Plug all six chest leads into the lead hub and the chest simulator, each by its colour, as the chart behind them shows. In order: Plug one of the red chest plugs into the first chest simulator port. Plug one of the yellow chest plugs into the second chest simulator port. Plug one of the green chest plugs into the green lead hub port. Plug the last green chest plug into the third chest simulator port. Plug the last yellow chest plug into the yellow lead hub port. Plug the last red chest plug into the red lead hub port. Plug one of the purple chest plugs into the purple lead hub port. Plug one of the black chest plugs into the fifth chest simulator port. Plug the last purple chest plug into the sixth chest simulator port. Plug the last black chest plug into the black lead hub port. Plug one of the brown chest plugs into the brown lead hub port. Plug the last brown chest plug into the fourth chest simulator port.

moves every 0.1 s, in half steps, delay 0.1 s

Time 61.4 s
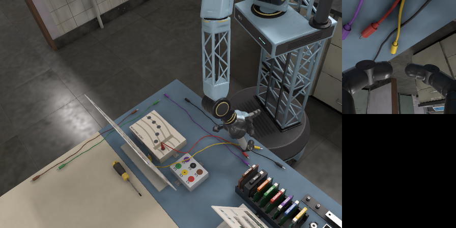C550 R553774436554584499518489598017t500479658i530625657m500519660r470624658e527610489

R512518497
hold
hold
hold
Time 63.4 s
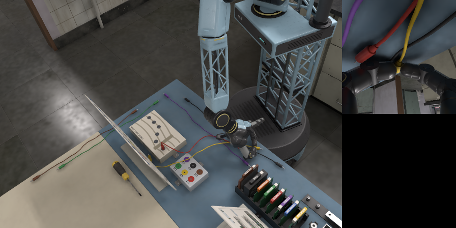C550 R555785435556583498522488597004t500484658i530625657m500512661r470624658e522622483

Rt500509495i500494505m500483490r500496504
Rt500513493i500491507m500478486r500492507
Ri500492506r500491507
Ri500492506r500492506
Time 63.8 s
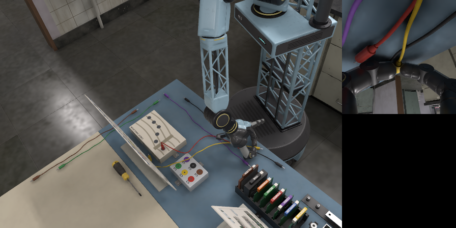C550 R555785435556583498522487597004t500484657i530616664m500511661r470617664e522622483

Ri500492505r500492506
Ri500492505r500492505
Ri500492505
R500486502i500492505
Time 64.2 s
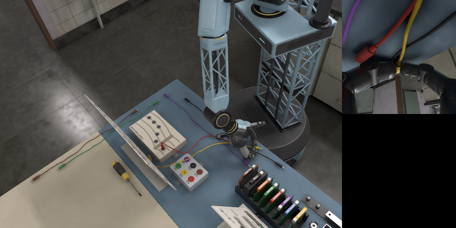C550 R555785435556583498522487597004t500484657i530608669m500512661r470608670e522622483

R500458500500500500500i500492505r500495503
R495428490498498504500i500492504r500494503
R485408479498496506500
R476402465498496506500r500496502
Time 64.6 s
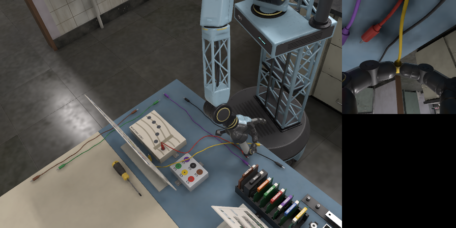C550 R553772432554584498521489597004t500484658i530597675m500511661r470600674e528611487

R469406454498496506500i500497501r500496502e535448520
R465410448498496506500e531460516
R460412444500496506500e529468510
R462414442498496506500r500498501e528474506
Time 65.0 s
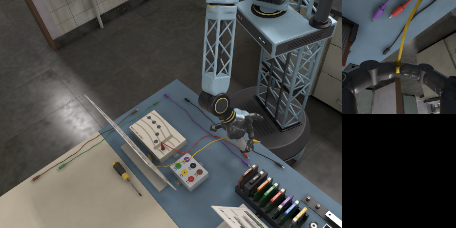C550 R547754423551586498519491598004t500484658i530595676m500511661r470597676e534603491

R466414440499496508500e528478504
R470414438499496508500
R476412435497494510500
R482412435497494510500
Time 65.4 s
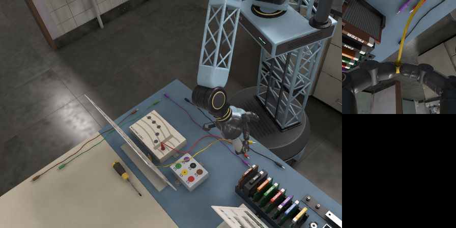C550 R539736410545589499517493598004t500484658i530594676m500511661r470596676e540597492

R490412435497494512500
R496414434497494512500
R504412434497494512500
R510410435497492514500
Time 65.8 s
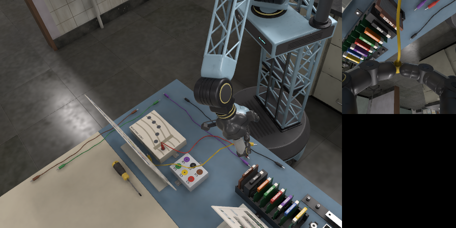C550 R537714394536593498512497599004t500484658i530594676m500511661r470596676e549594490

R518410439497492516500
R533410454497490520500
R549410477498488524500
R563420510496488526500
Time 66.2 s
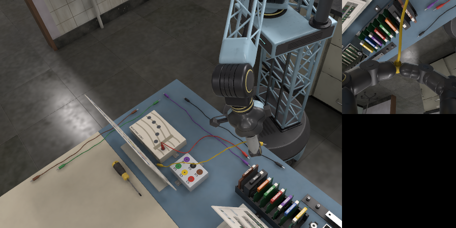C550 R543695384523597499504500600004t500484658i530594676m500511661r470596676e560590490

R573438543498486526500
R575460571500486526500
R571476584500488524500
R570486586501490520500
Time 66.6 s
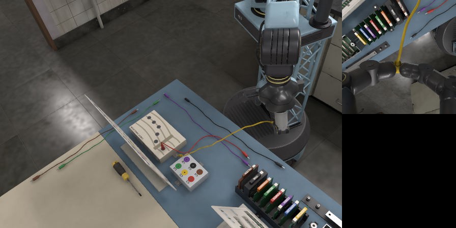C550 R558685396504600498494502600004t500484658i530594676m500511661r470596676e575576505

R563490584501492518500
R553494573501492516500
R544496559503492512500
R528498538503494508500
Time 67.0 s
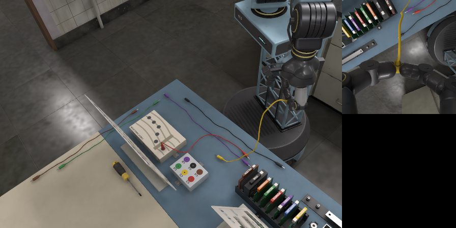C550 R569684411494600498489502599004t500484658i530594676m500511661r470596676e583569517

R513500517502498504500
R502500504
R500500500
hold
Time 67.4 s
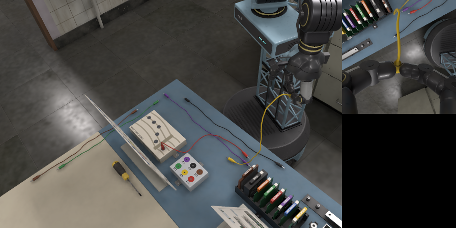C550 R571683414491600499487500599004t500484658i530594676m500511661r470596676e585567521

hold
hold
R498500502
hold
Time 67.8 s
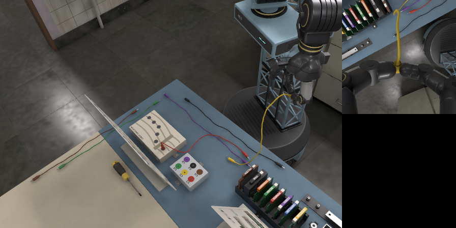C550 R572683414491600499487500599004t500484658i530594676m500511661r470596676e585567521

hold
hold
R471490492502496504500
R439480484503490508500
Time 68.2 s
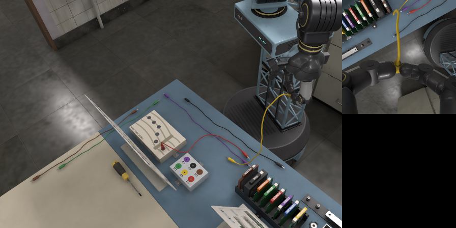C550 R571683414491600499487500599004t500484658i530594676m500511661r470596676e585567521

R415474479503484512500
R403474484503482512500
R396478499501480512500
R391486515501480512500
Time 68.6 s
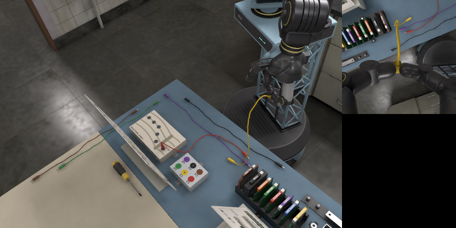C550 R552678410484599499475496597004t500484658i530594676m500511661r470596676e582568518

R394494535499480512500
R401502550497480512500
R410510564495480510500
R416518573495480508500
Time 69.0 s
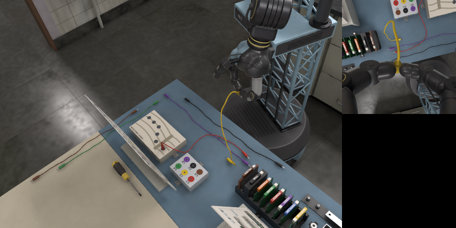C550 R527678420476597494459495591004t500483658i530594676m500511661r470596676e576565526

R421522579493482508500
R425528581491484509500
R427534579489484509500
R425540575489484509500
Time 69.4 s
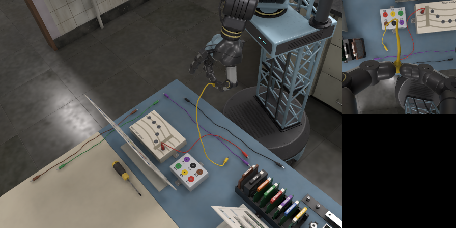C550 R510684437472595484447498585004t500483659i530594676m500511661r470596676e575561538

R424548571489484509500
R426556565487484511500
R427566557485484513500
R431570548485484513500
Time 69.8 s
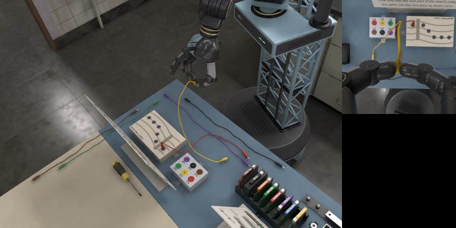C550 R496694449468591473438501578004t500483659i530594676m500511661r470596676e572560543

R444560536487488511500
R459544525491492509500
R469538516492494506500
R471538514492494506500
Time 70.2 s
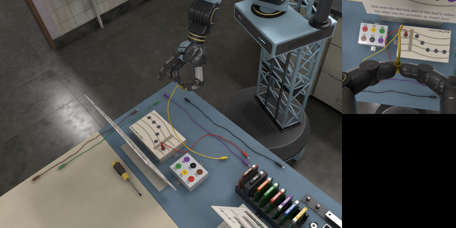C550 R485706456465586463431503572004t500483659i530594676m500511661r470596676e564562542

R465546514492494506500
R459552513491492509500
R457560511489492509500e423528487
R448570505489490511500
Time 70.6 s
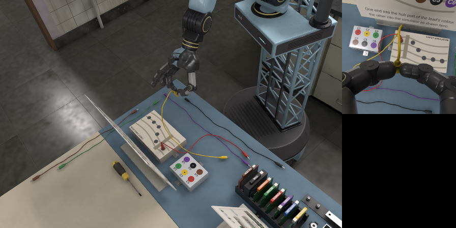C550 R476718459462581455427503568004t500483659i530594676m500511661r470596676e547567540

R442582498489490513500
R435588486489490513500
R436588476489492511500
R442586472489492511500
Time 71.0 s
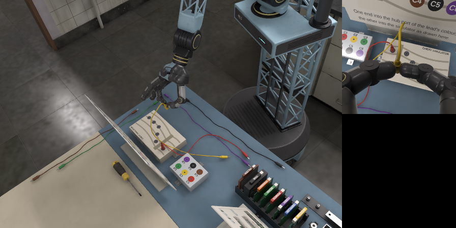C550 R463736456459574446421502562004t500483659i530594676m500511661r470596676e526580530

R446588469489492513500
R448590467489490515500e418594445
R454590469487490517500e422600447
R464582474485488519500e429598456
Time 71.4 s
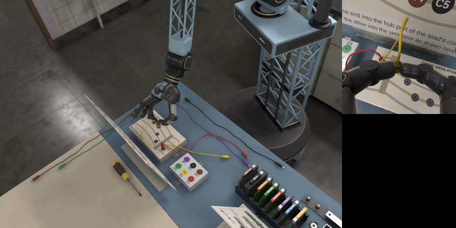C550 R453752450457566439418499557004t500483659i530594676m500511661r470596676e512594523

R475568484487490517500
R485548489491492513500t500514491m500480487r500499500
R496522494
R500506498498500502500
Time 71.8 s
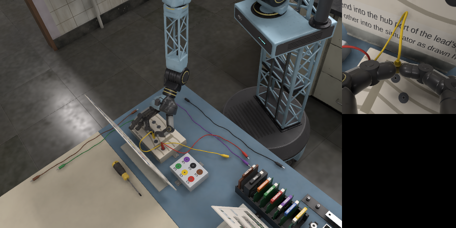C550 R448765446455557431414494551004t500484658i530594676m500511661r470595676e500612516

hold
hold
hold
hold
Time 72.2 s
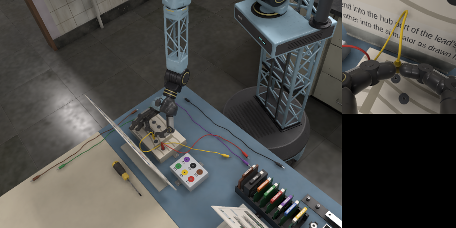C550 R448765446455556431414494551004t500484658i530594676m500511661r470595676e499613515

R500498498
hold
hold
R500500500
hold
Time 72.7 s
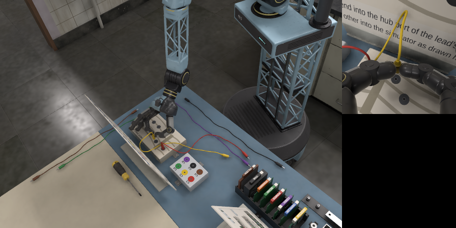C550 R448765446455556431414494551004t500484658i530594676m500511661r470595676e499613515

Ri500506497r500506497
Ri500513493r500513493
hold
Ri500512493r500512493
Ri500512492r500512492
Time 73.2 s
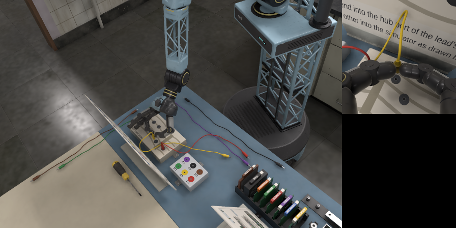C550 R448765446455556431414494551004t500484658i530608669m500511661r470608669e499613515

Ri500512492r500512492
Ri500511492r500511491
Ri500508493r500510492
hold
